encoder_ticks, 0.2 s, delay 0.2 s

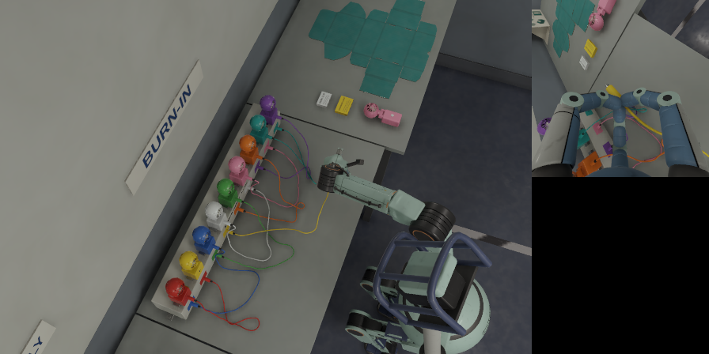R joints 13 -6 103 -44 61 -89, 419 -250 189, 9 -68 -72, -7 72 -69, 1, tips 0 -7 130, 9 4 133, -8 3 133. Torso joints 53. Base. Camera 211 709 1868, 22 -42 -88, -92 -40 -4
2195,1985,3219,1544,2742,1041,1,0,-7,130,9,4,133,-8,3,133,53,0,0,2048

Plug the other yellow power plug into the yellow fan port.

2055,1922,3254,1501,2762,972,0,0,-1,127,-5,-2,122,6,-4,122,53,0,0,2048
